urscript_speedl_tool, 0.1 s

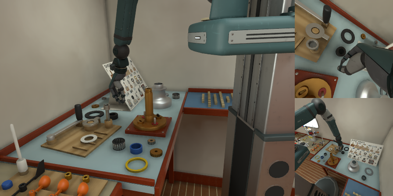R -140 299 938, 36 90 -25, -72 43 54, 5, tips 15 34 124, 16 63 126, 6 44 67. Base. Camera 408, -1 30 95, 100 4 0

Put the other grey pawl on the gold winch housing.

speedl(in_tool([0.009, -0.041, -0.003, 0.45, -0.46, -0.79]), a=5)
rq_move(255)
set_thumb([0.000, 0.000, 0.000])
set_index([0.000, 0.000, 0.000])
set_middle([0.000, 0.000, 0.000])
set_base([0.000, 0.000, 0.00])
